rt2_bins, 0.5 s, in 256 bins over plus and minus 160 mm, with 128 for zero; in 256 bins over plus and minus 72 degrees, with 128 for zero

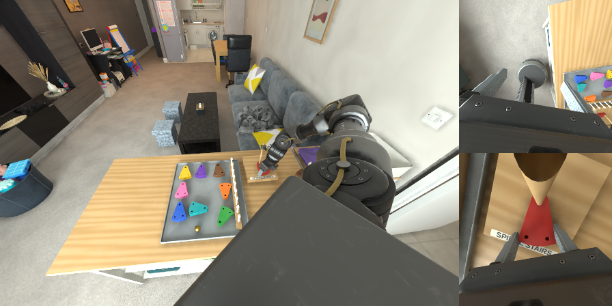R 362 -599 43, 21 -2 -98, -9 -100 0, 67. L 450 300 429, 0 0 -100, 44 -90 0, 110. Base. Head -45 45. Camera 107 -57 756, 50 -50 -71, -71 -71 0

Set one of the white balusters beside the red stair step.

0 128 129 128 128 128 128 65 128 128 128 128 128 128 0 128 128 128 128 128
